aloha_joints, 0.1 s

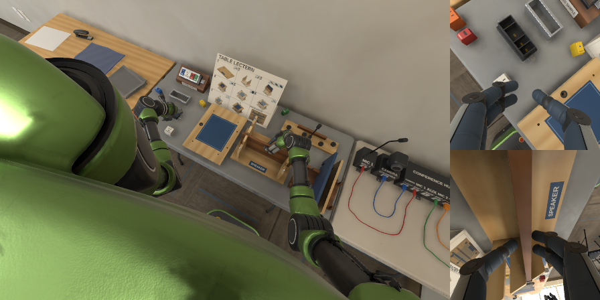R joints -21 15 65 13 -40 -158, 565 46 872, -10 44 -89, -99 -4 10, 21, tips 0 -20 146, 12 18 147, -12 18 146. L joints 53 7 81 46 -77 71, 456 563 904, 28 22 -93, 73 -68 5, 21, tips 0 20 145, 12 -18 147, -12 -18 147. Torso joints 783. Base. Camera 86 32 1765, 36 20 -91, 50 -87 0
[0.917, 0.130, 1.411, 0.808, -1.345, 1.239, 0.17, 0.000, 0.020, 0.145, 0.012, -0.018, 0.147, -0.012, -0.018, 0.147, -0.360, 0.265, 1.141, 0.228, -0.697, -2.757, 0.17, 0.000, -0.020, 0.146, 0.012, 0.018, 0.147, -0.012, 0.018, 0.146, 0.783, 0.000, 0.000, 0.000]

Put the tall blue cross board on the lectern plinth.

[0.917, 0.130, 1.413, 0.808, -1.345, 1.239, 0.17, 0.000, 0.020, 0.145, 0.012, -0.019, 0.146, -0.012, -0.019, 0.146, -0.346, 0.222, 1.288, 0.162, -0.795, -2.682, 0.16, 0.000, -0.019, 0.146, 0.012, 0.019, 0.147, -0.012, 0.018, 0.146, 0.783, 0.000, 0.000, 0.000]
